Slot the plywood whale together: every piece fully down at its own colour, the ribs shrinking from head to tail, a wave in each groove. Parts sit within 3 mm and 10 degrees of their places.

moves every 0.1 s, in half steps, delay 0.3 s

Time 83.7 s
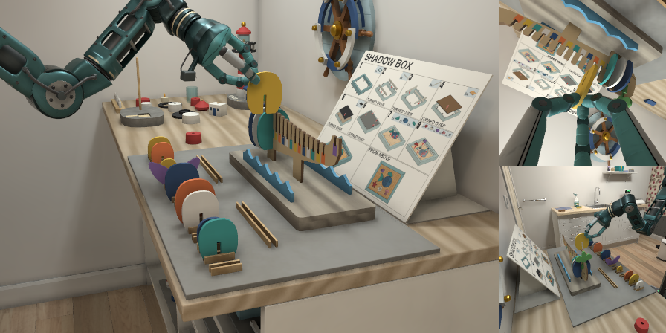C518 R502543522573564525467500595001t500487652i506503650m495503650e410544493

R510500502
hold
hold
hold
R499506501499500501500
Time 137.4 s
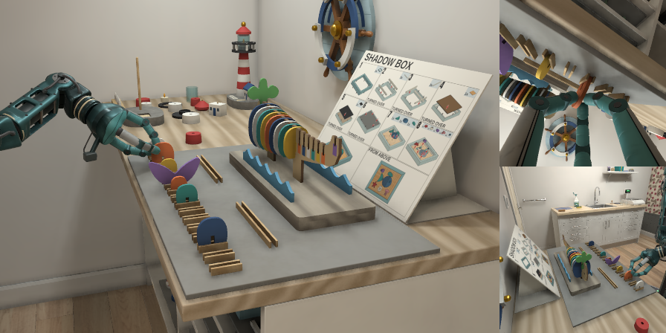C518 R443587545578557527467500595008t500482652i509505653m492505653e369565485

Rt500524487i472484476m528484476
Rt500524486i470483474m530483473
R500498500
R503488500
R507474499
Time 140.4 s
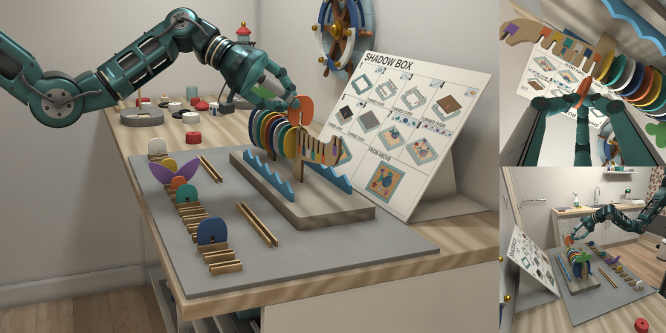C518 R520552502577558527467500594001t500486651i505503652m495503652e414546481

R499506501500496500500
R497512500499494501500
R499524499
R500534497500498500500
R500546497500496500500
R500552500
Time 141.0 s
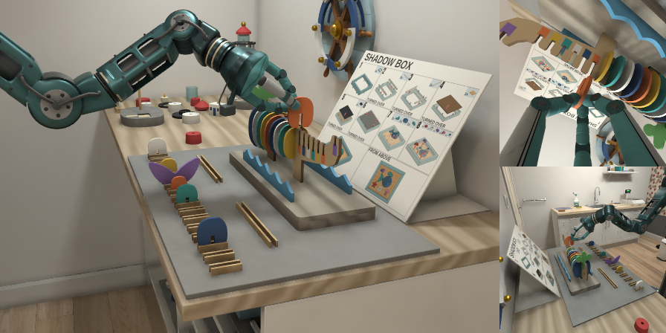C518 R520553502576558528465501594001t500486651i505503652m495503652e414547480

R500550500500496500500
R501540499500494500500
R501530499
R500518500500498500500
R500508500
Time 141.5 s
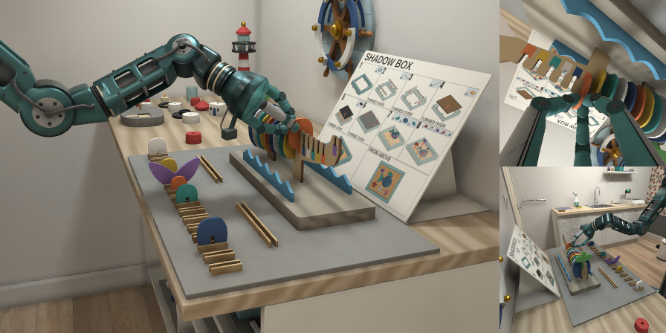C518 R520565502575558530462501593000t500486651i505503652m495503652e411550478

hold
hold
Rt500517491i477487483m523487482
Rt500506497i492495495m509495495
Rt500499500i501500500m499500500
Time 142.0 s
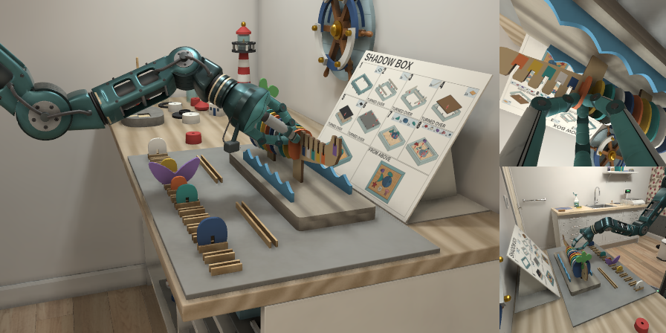C518 R520569502575558532460501592000t500486651i505503652m495503652e410551477

Rt500499500
Rt500499499i501501499m498501499
Rt500498499i501501499
Rt500495500i505503500m493504500
Rt500494501i507504500m488507501
Rt500496501m487508501
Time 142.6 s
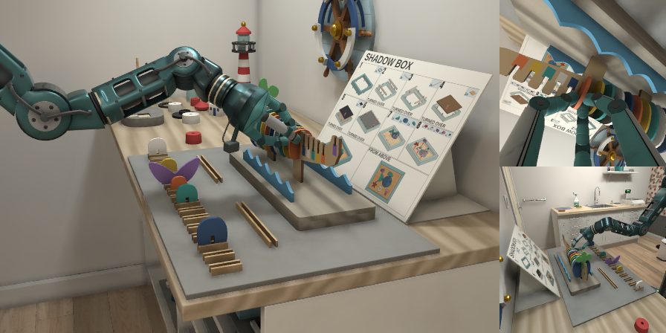C518 R520569502575558532460501592005t500484652i508505652m494504652e410551477

Rt500500501i504503500m487508502
R498498504t500502501m488507503
R490494501t500503500
R479488492t500502500m491505504
R462488475
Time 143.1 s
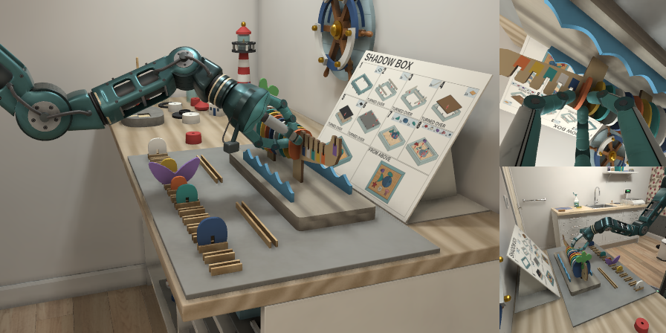C518 R520569501575558532460501592020t500478652i515509652m486508650e410551477

R450494454m497502502
R445504434502502496500m504497499
R444512418503502494500m507496499
R445520411503504494500
R448522411503504494500m504498499
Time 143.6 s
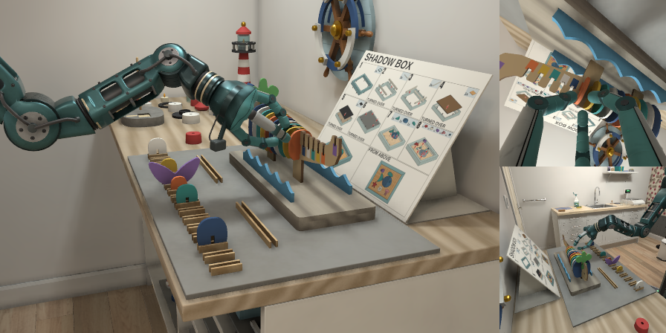C518 R513567497575558532460501592027t500481652i516509652m476514654e404556473

R447524413503504494500
R447524413503504494500
R449524413502504493500
R449526413502504493500
R451526414503504494500
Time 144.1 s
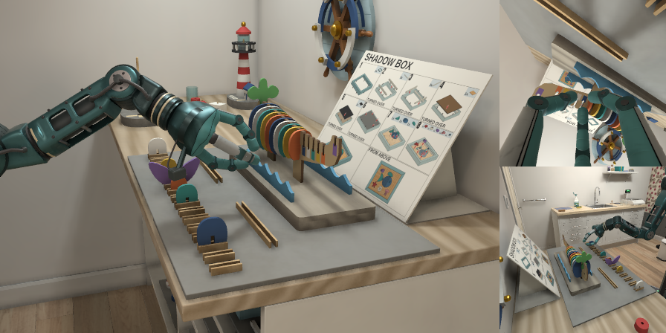C518 R498572474579553531463500593021t500481652i516509652m483510653e386566462

R449524415502504496500
R455520424502504496500
R462518434
R473514451
R484510469
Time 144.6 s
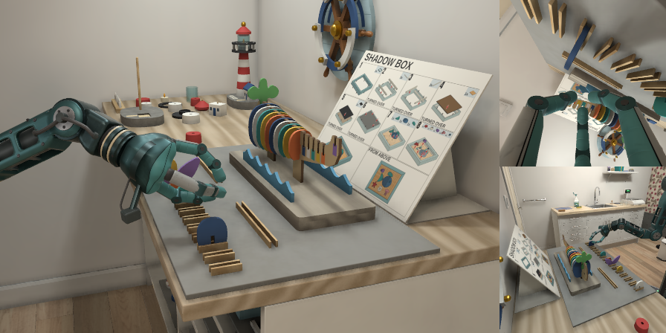C518 R484578450582548530466500594021t500481652i516509652m483510652e368570457

R493506484
R497502494
hold
hold
R503512503
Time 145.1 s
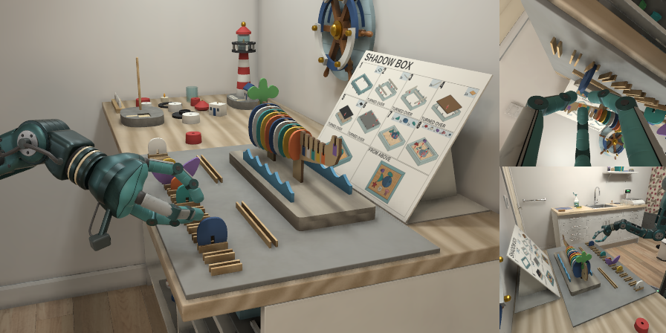C518 R477582439583547529467500594021t500481652i516509652m483510652e362570457

R507524504501500499500t500502500i499499500m502499500
R510528504t500504498i496498498m504497498
R508526503t500501500i499499500m501499500
R506520503t500503499i497498499m504498498
R504516502t500506498i493496497m507496497
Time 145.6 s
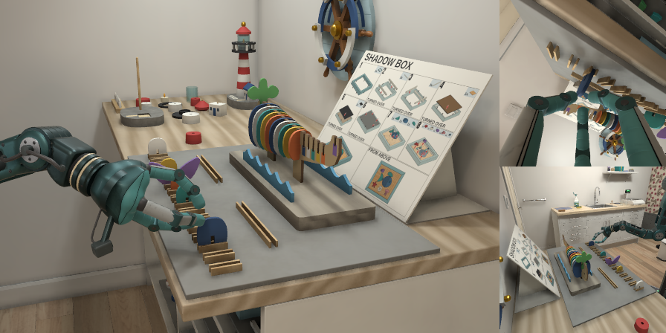C518 R478585439583547529467500594019t500482652i515509652m484509652e362570457

Rt500499501i501501501m499501501
hold
Rt500496502i505503503m495503503
Rt500499500i498499501m498501501
Ri496498500
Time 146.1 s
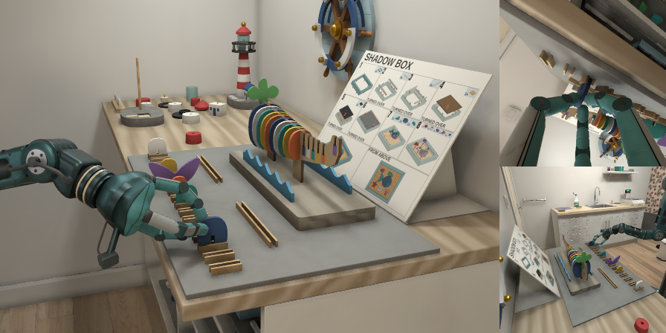C518 R479589440584547529467500594012t500485652i512507651m488507651e362570457

R500500500i495497500
Ri495497500
Ri495497500
Ri495497499
Rt500501500i498499499m502499499
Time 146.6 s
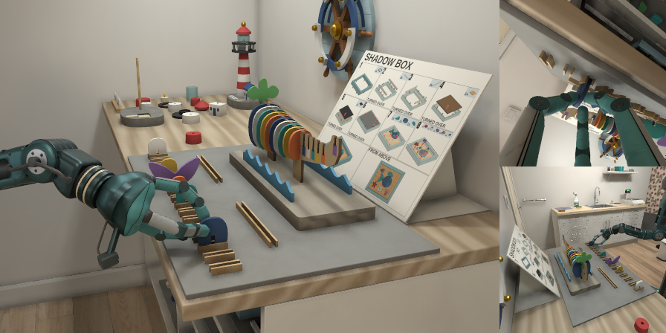C518 R479589440583547529467500594015t500483652i511506653m485509653e362570457

Rt500510496i488493492m514492493
Rt500519490i478487482m524486484
Rt500524485i472484475m527484478
R501494501i473485477m523487482
R504480502t500522487
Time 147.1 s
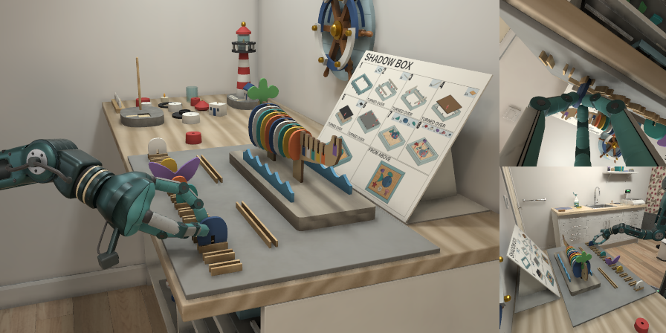C518 R479589440583547529467500594004t500485652i505503651m492505650e362570457

R511464512i473484477
R522452529
R533446549
R542446567
R549448580
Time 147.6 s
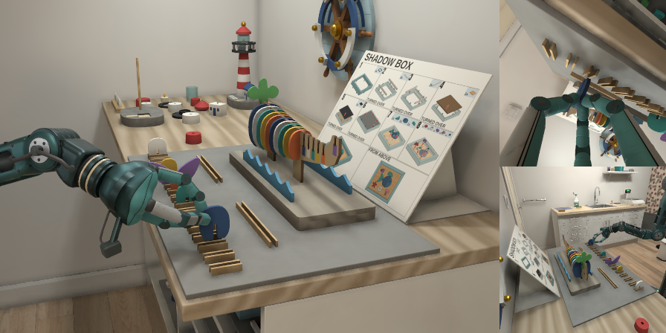C518 R481584442583547529467500594001t500486651i504503651m494504648e364570456

R552450586
R552452586
R551454585
R552456586500498500500
R552456586
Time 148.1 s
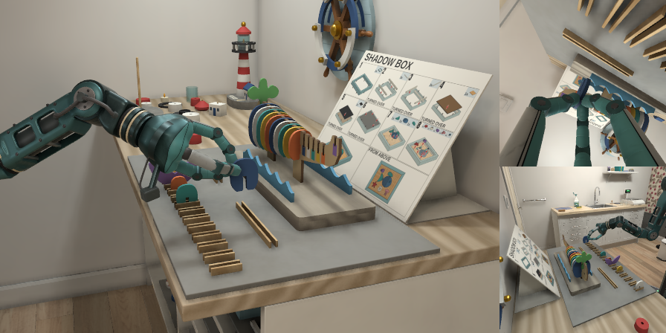C518 R493570461584547529467500595001t500486651i504503651m494504648e377569458

R553458585
R556460585
R558466578
R555474566
R549484548
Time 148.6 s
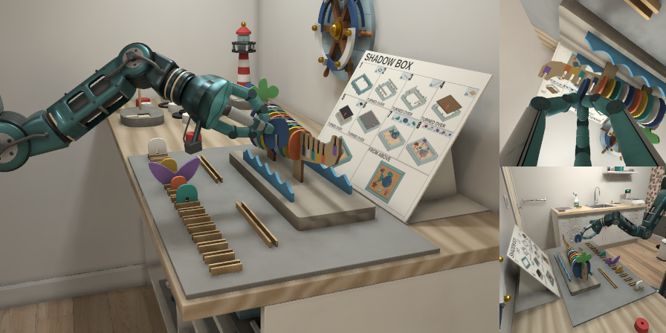C518 R508558484583547529467500594001t500486651i504503651m494504648e395562467

R536494529
R522500512
R508502503
R501500499
hold
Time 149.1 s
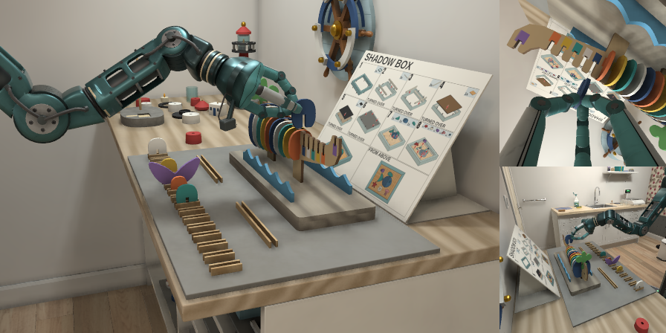C518 R521553497583547529467500594001t500486651i504503651m494504648e409552476

hold
hold
hold
R499500499
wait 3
R500504500501504504500
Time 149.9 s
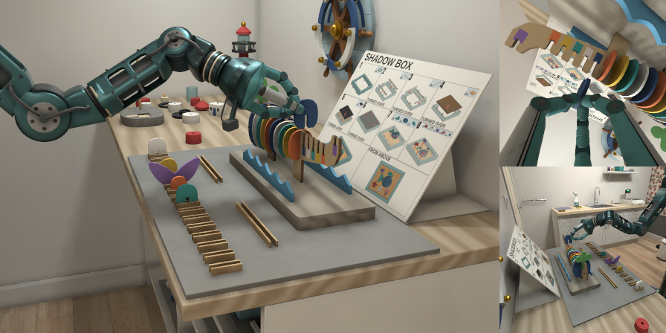C518 R521554497583547530467500594001t500486651i504503651m494504648e410551476

R500512500501506507500
R500522500
R499534499500500503500
R499544499501498501500
R500548497501496501500
R500546497500494500500
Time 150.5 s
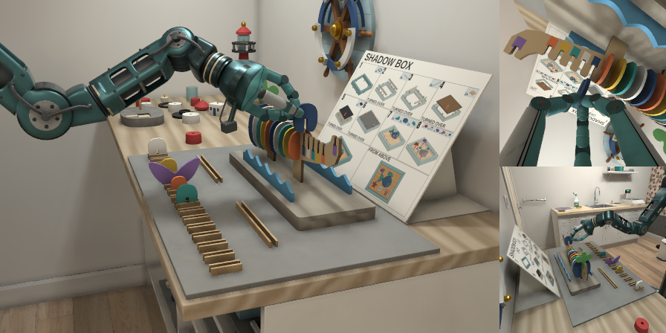C518 R521556497583549528469498595001t500486651i504503651m494504648e410551477

R501538499
R501528499500496500500
R500518500
R499510499
hold
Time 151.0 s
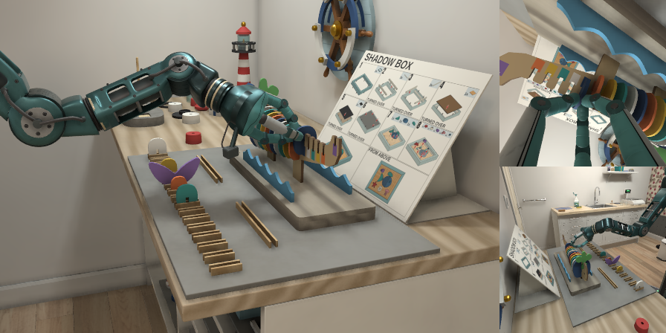C518 R521568497581549531466498594001t500486651i504503651m494503648e408553475

R500502500499500501500
hold
hold
Rt500521488i474485478m521488484
Rt500511495i487492491m511494493
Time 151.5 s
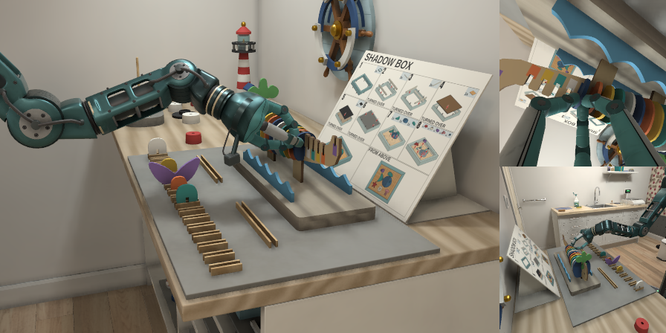C518 R522570497581549532465498594001t500486651i504503651m494503648e407554474

Rt500499500i499500500m501500500
Ri501500500m499500500
Rt500499500i501501500m499501500
Rt500499499i501501499m499501499
Rt500498499i502501499m498501499
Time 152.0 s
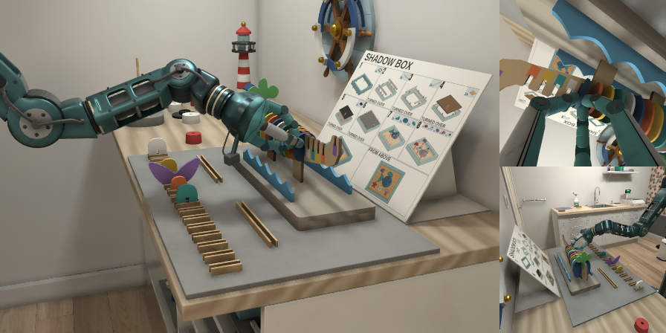C518 R521570497581550532465498594004t500484652i505503651m493504649e407554474

Rt500495500i509505500m495503501
Rt500494501i513507501m492505503
R500498500t500497501i509505501m490506504
Rt500501501m490506505
R494496500i501501501m491505504
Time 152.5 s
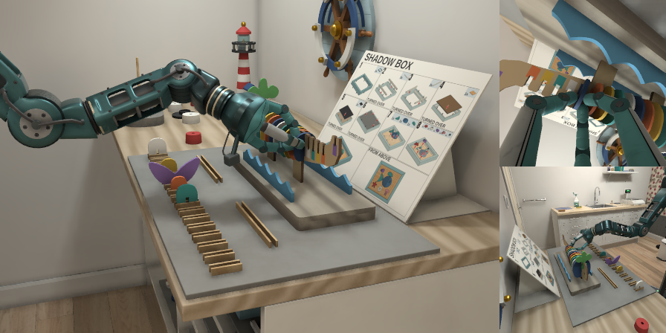C518 R521570497581550532465498594013t500480651i511506651m490506649e407554474

R485490495t500500501i501501501
R465488501t500501500i499500500m499500501
R445488512t500505498i494497498m508495497
R427494528500500497500t500510496i489493494m515491493
R418500545t500512495i486492492m517490491
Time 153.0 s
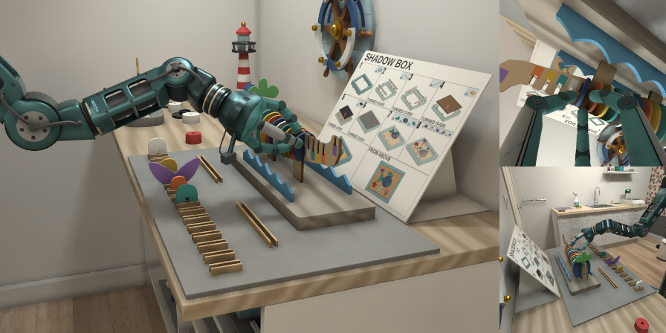C518 R519569496581550532465498594027t500479653i518511652m480512653e406555474

R415508559t500497502i503502502m496502502
R418510562500502497500
R419512563502502496500
R421514565
R419514566500500497500
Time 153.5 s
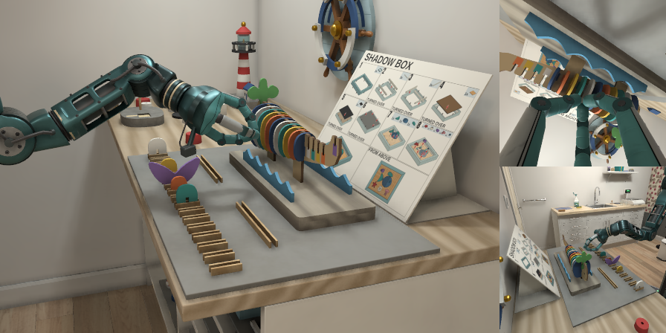C518 R499569507582549531465498594009t500486651i511506649m490506649e392562475

R419514566500500497500
R421514568500500497500
R421516568500500497500
R421516568500500497500
R421514565502500496500
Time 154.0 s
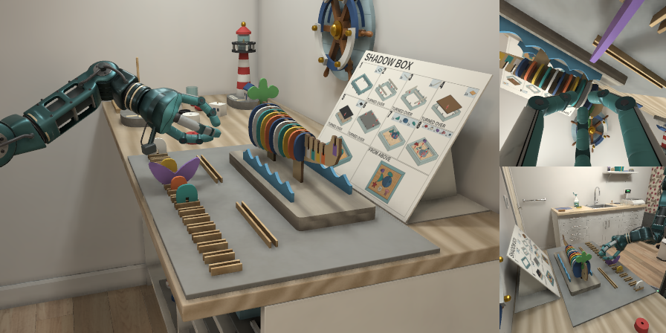C518 R477572525584546530466499594020t500481653i516509652m484509652e380565478

R421514565
R421514565501502499500
R421516568
R421518568500500497500
R427518562
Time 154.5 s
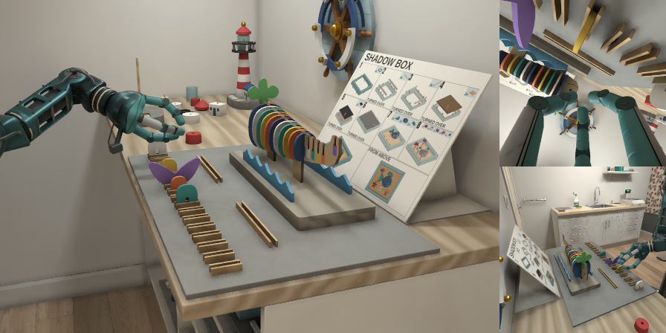C518 R456576543585542530467500594020t500481653i516509652m484509652e373565483

R437520552
R453522537500500500500
R471522522
R487516510
hold
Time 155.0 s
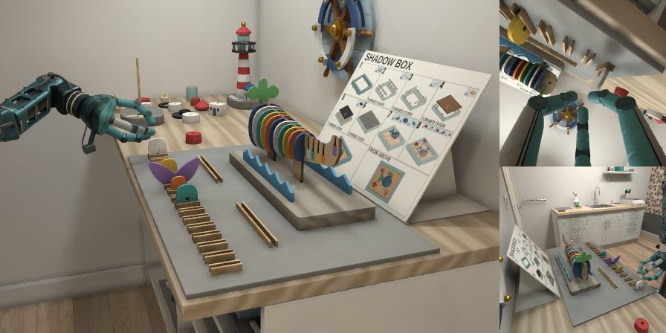C518 R437581559587541529468500595020t500481653i516509652m484509652e367562494

hold
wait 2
R501500501
hold
R501500501
hold
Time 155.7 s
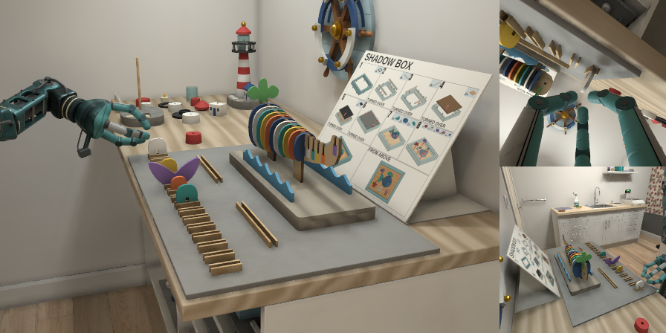C518 R434583561587541529468500595020t500481653i516509652m484509652e366561496

hold
R500502500
R504510502
R507520502t500501500i499500500m501499500
R507526502t500504498i497498498m504498498
R507524502t500501500i499500500m501499500
R507520502i500500501
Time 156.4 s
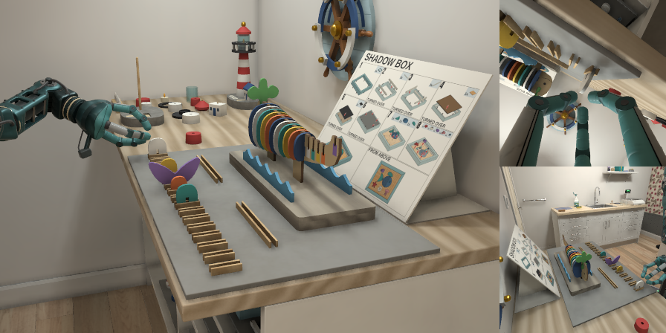C518 R435584561587541529468500595020t500481653i516509652m484509652e366561496

R506516503
hold
hold
hold
Rt500505500i495497500m504498500
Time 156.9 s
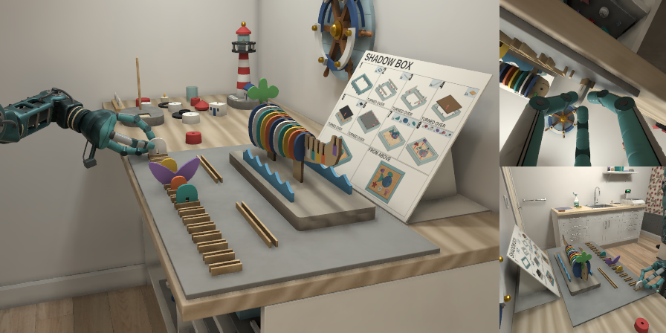C518 R437590562587540529468500595018t500483653i515509652m485508652e367560497

hold
Rt500505500i495497500m504498500
Rt500501500i495497500m505497500
Ri499499500
Ri500500499m505497499
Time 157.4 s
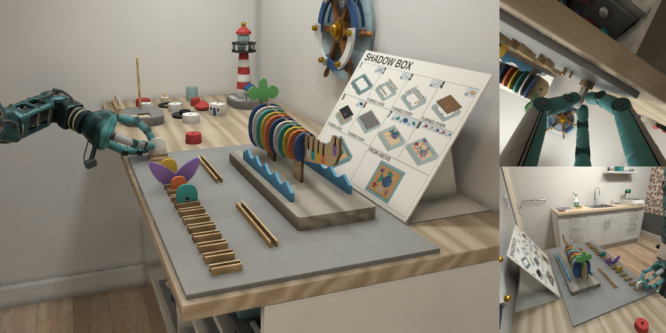C518 R437590562587541529468500595011t500486653i511507653m488507653e367560498

Rt500501499m506497499
Rt500507497i492495496m506496496
Rt500517491i480489488m517490488
Rt500526485i472484479m526485478
R503494500t500528482i473484477m527484476
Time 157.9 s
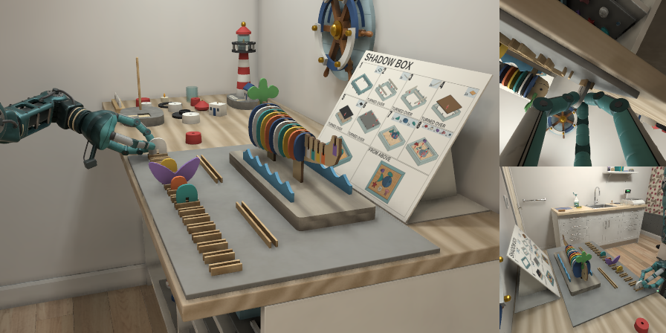C518 R437590562587541529468500595007t500485653i510506652m492504653e367560498

R503480500t500527484i473484477m528484476
R514466492t500526484
R533456477
R553454457
R568456441
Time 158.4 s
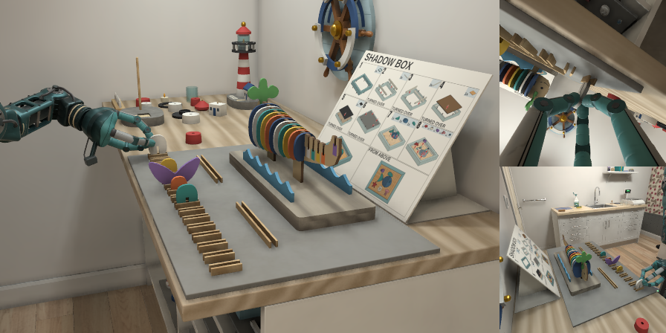C518 R437588562586541529468500595001t500487653i506503651m495503651e368560497

R576460432
R581466428
R579470427
R579470427
R579470427
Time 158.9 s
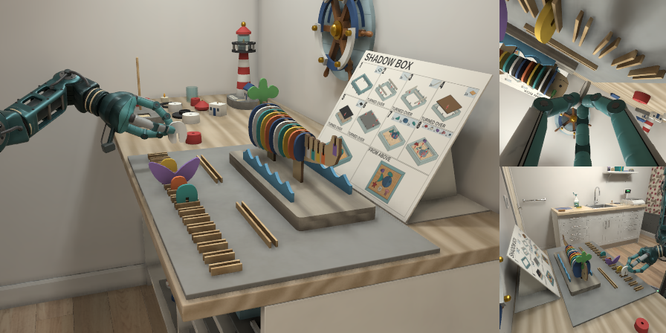C518 R454576548586541530467500595001t500487653i506503651m495503651e372563489

R581470428
R579472427
R579470427
R579470427
R581470428500500500500
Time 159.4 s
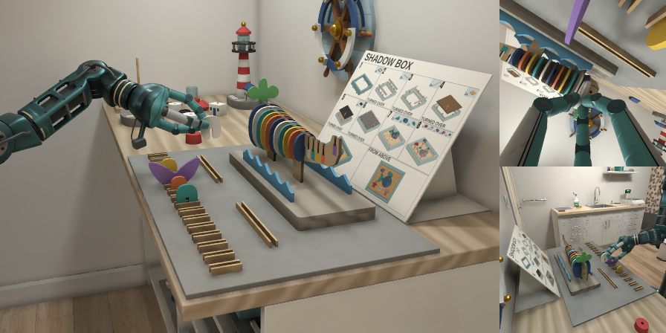C518 R475568528586541530467500595001t500487653i506503651m495503651e378565481

R581470428
R579472427
R581472428
R585474432
R583478442
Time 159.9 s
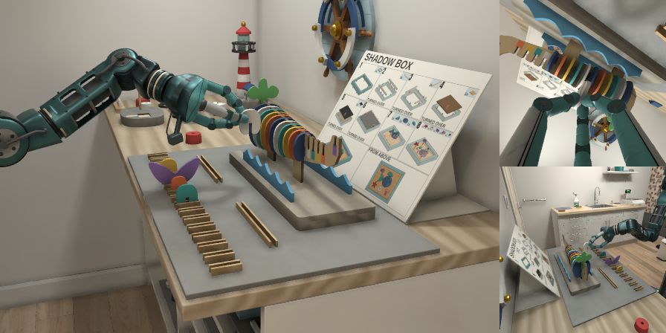C518 R497561508586541530467500594001t500487653i506503651m495503651e388563476

R577484456
R563490473
R544498491
R525502501
R511500503
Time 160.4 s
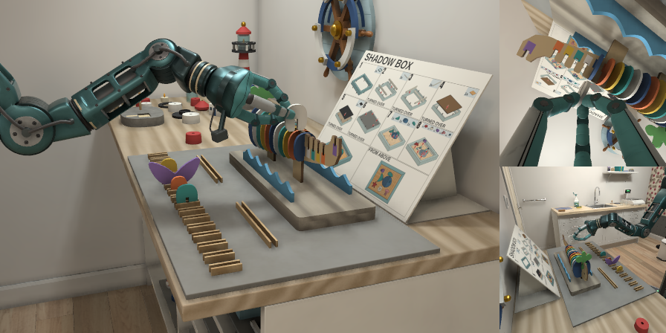C518 R518555493586541530467500594001t500487653i505503651m495503651e403557473

hold
hold
hold
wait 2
R497500500
hold
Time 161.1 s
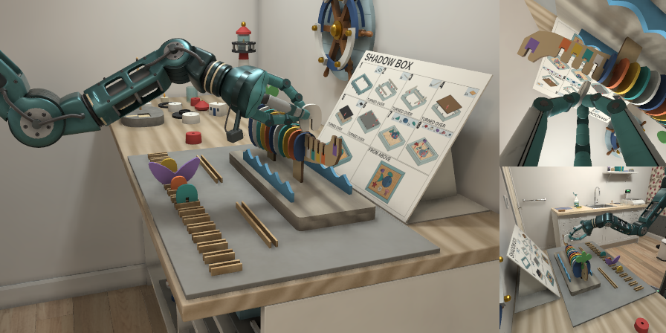C518 R523555492586541530467500595001t500487653i506503651m495503651e408553473

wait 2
R501506499499500501500
R501512499497502503500
R501520499
R500530500
R500540500500498500500
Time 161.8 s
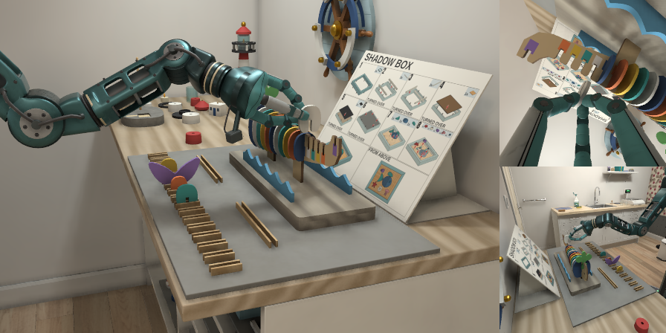C518 R523556492586542529468501595001t500487653i505503651m495503651e408553473

R500546500500496500500
R500544497500494500500
R500536497
R500524500500496500500
R500516500
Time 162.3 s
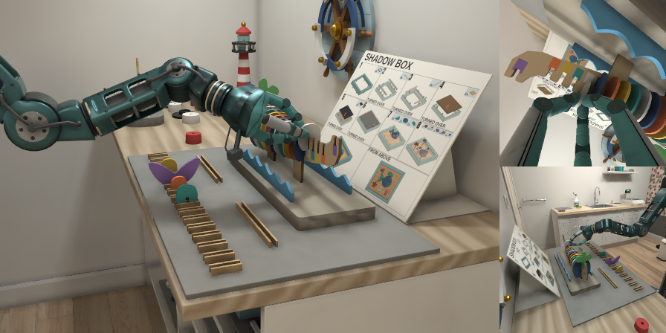C518 R523566492585542530466501594001t500487653i505503651m495503651e407554473

R500508500
R500504500
hold
hold
Rt500520489i479488484m521488484
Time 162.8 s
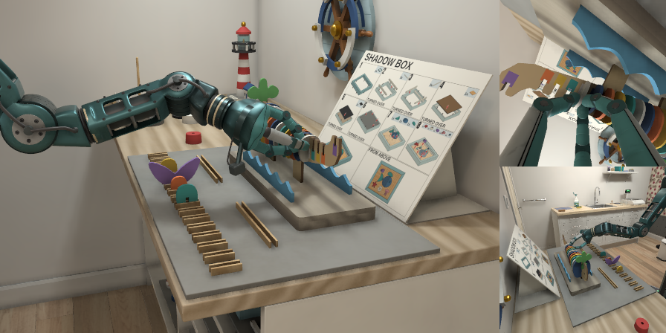C518 R523570492585542532464501593001t500487653i505503651m495503651e406555472

Rt500507496i492495495m508495495
Rt500499500i501500500m499500500
Rt500499500
Rt500499500i501501500m499501500
Rt500499499i501501499m498501499
Rt500495499i506503500m493504500
